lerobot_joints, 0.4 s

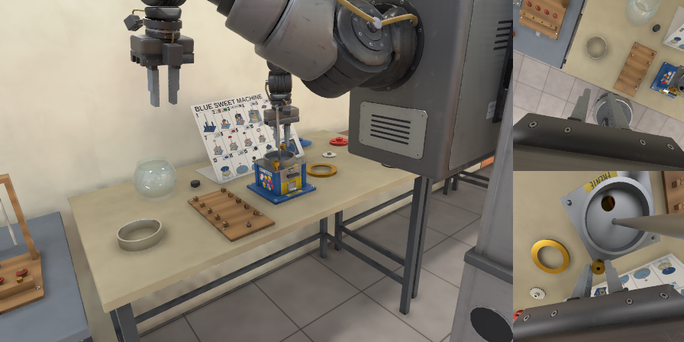R joints 91 -6 -108 44 -77 13 153, 634 -50 136, 1 0 -100, 20 98 0, 23. L joints 151 54 -130 129 -80 21 -15, 423 400 382, 19 9 -98, 18 -98 -5, 30. Torso joints 740. Base. Camera -278 620 497, 79 -48 -37, -54 -84 -7
{"right_j1.pos": 90.7, "right_j2.pos": -6.3, "right_j3.pos": -108.4, "right_j4.pos": 43.7, "right_j5.pos": -77.2, "right_j6.pos": 13.4, "right_j7.pos": 152.7, "right_grip.pos": 21, "left_j1.pos": 151.0, "left_j2.pos": 53.9, "left_j3.pos": -130.4, "left_j4.pos": 128.5, "left_j5.pos": -79.8, "left_j6.pos": 20.6, "left_j7.pos": -14.6, "left_grip.pos": 27, "t1.pos": 740.1, "forward.pos": 0.0, "left.pos": 0.0, "turn_left.pos": 0.0}

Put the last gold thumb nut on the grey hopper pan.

{"right_j1.pos": 90.6, "right_j2.pos": -6.2, "right_j3.pos": -108.3, "right_j4.pos": 44.1, "right_j5.pos": -77.2, "right_j6.pos": 13.1, "right_j7.pos": 152.9, "right_grip.pos": 35, "left_j1.pos": 151.0, "left_j2.pos": 53.9, "left_j3.pos": -130.4, "left_j4.pos": 128.5, "left_j5.pos": -79.8, "left_j6.pos": 20.6, "left_j7.pos": -14.6, "left_grip.pos": 27, "t1.pos": 740.1, "forward.pos": 0.0, "left.pos": 0.0, "turn_left.pos": 0.0}
